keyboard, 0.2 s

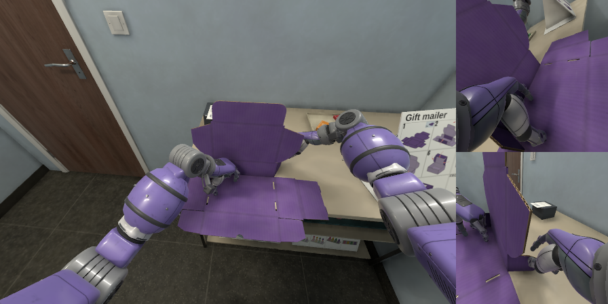R 213 479 433, -35 90 -27, -59 1 81, 0, tips 19 57 119, 23 93 125, 5 41 64, -10 38 59. L -10 522 350, 0 100 1, -76 1 -66, 46, tips 17 -4 124, 20 -90 125, 5 -40 64, -10 -38 59. Base. Camera 1358, 0 72 70, 100 0 0

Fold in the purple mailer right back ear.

R> d28 r20 s12 k1 l1 z7 thumb -2 -7 3 L> x4
